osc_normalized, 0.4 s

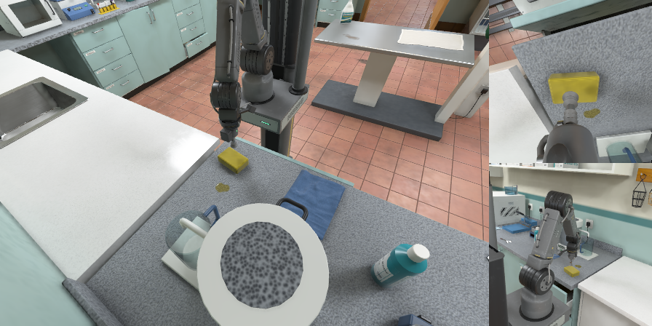R 430 125 971, 0 0 -100, 0 100 0, 40. Base. Camera 846 481 1505, -52 -40 -76, -54 84 -7

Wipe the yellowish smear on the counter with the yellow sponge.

[-0.001, 0.003, -0.244, 0.000, 0.000, 0.000, -1.00, 0.000, 0.000, 0.000]
